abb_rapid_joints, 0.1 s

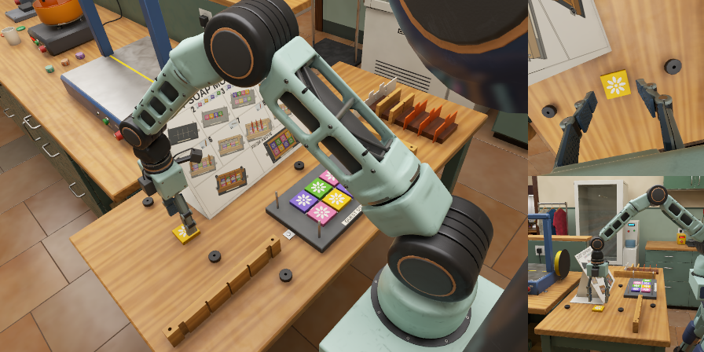R joints -10 44 5 90 -5 46 110, 566 128 64, 0 -1 -100, -100 5 0, 74. Torso joints 411. Base. Camera -51 341 774, 56 -44 -70, -69 -72 -10
MoveAbsJ [-10.4,44.1,4.5,89.7,-4.8,46.4,110.0], vmax, fine, tool0;
g_MoveTo 74.0;
Set_torso [411.3];
Set_base [0.0,0.0,0.0];

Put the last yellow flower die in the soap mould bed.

MoveAbsJ [-10.5,45.1,4.4,89.7,-4.8,45.5,110.0], vmax, fine, tool0;
Set_base [-0.1,0.0,0.0];
